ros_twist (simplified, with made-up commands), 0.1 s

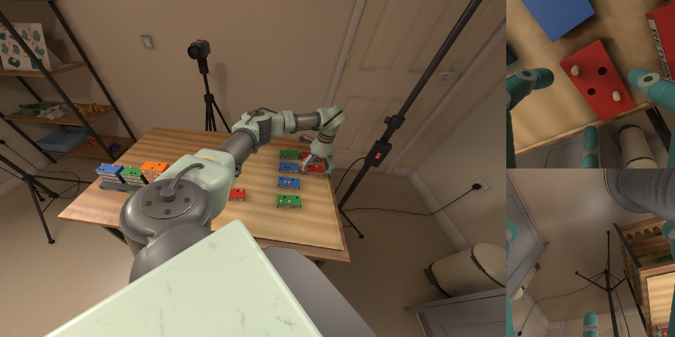R 312 -248 295, 0 0 -100, 0 100 0, 142, tips 0 -82 147, 71 41 147, -71 41 147. L 602 347 50, 0 0 -100, 65 76 0, 81, tips 0 49 146, 42 -24 147, -42 -24 147. Base. Head 55 45. Camera 72 66 578, 40 58 -71, 82 -57 0

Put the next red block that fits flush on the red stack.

right_twist: {linear: {x: 0.000, y: 0.000, z: 0.000}, angular: {x: 0.00, y: 0.00, z: 0.00}}
right_gripper: {position: 0.142}
right_thumb: {thumb_x: 0.000, thumb_y: 0.000, thumb_z: 0.000}
right_index: {index_x: 0.000, index_y: 0.000, index_z: 0.000}
right_middle: {middle_x: 0.000, middle_y: 0.000, middle_z: 0.000}
left_twist: {linear: {x: -0.004, y: -0.001, z: -0.055}, angular: {x: 0.00, y: 0.00, z: 0.00}}
left_gripper: {position: 0.073}
left_thumb: {thumb_x: 0.000, thumb_y: -0.058, thumb_z: 0.000}
left_index: {index_x: -0.068, index_y: 0.041, index_z: 0.000}
left_middle: {middle_x: 0.058, middle_y: 0.031, middle_z: 0.000}
cmd_vel: {linear: {x: 0.000, y: 0.000}, angular: {z: 0.00}}
head: {pan: 0.00, tilt: 0.00}
